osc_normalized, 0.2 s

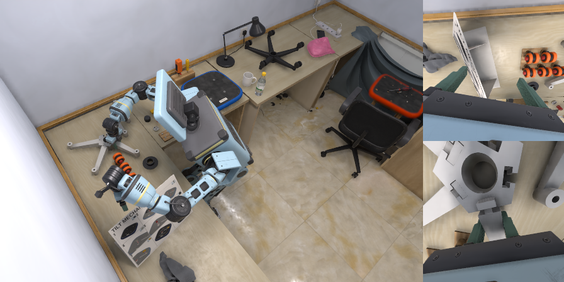R 545 -302 790, -1 1 -100, -73 -68 0, 34. L 571 239 1081, 0 0 -100, 0 -100 0, 110. Base. Camera 483 898 2333, -28 -53 -80, -92 38 7

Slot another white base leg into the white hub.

[0.001, 0.001, -0.025, 0.000, 0.000, 0.000, 0.55, 0.000, 0.000, 0.000, 0.000, 0.000, 0.000, -1.00, 0.000, 0.000, 0.000]
